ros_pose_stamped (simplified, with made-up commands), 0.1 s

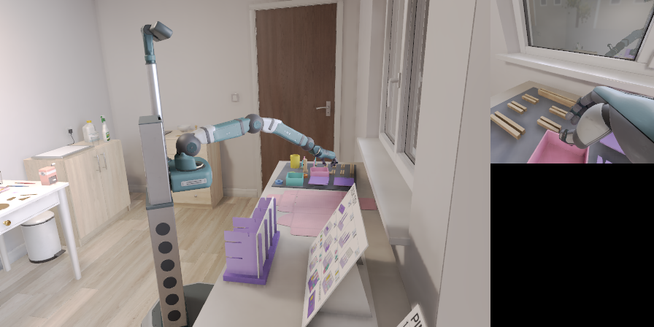R 879 178 91, 30 50 -81, 89 -44 6, 21, tips 15 29 125, 21 65 126, 5 65 125. Base. Camera -84 -1543 669, 25 93 -28, 96 -27 -5
pose: {position: {x: 0.8786, y: 0.1778, z: 0.0911}, orientation: {x: -0.804, y: -0.508, z: -0.277, w: 0.139}}
gripper: {position: 0.0206}
thumb: {thumb_x: 0.0149, thumb_y: 0.0291, thumb_z: 0.1246}
index: {index_x: 0.0212, index_y: 0.0646, index_z: 0.1256}
middle: {middle_x: 0.0045, middle_y: 0.0647, middle_z: 0.1254}
base: {forward: 0.0000, left: 0.0000, turn_left: 0.000}

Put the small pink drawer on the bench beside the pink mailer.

pose: {position: {x: 0.8778, y: 0.1776, z: 0.0639}, orientation: {x: -0.804, y: -0.508, z: -0.277, w: 0.139}}
gripper: {position: 0.0201}
index: {index_x: 0.0212, index_y: 0.0645, index_z: 0.1257}
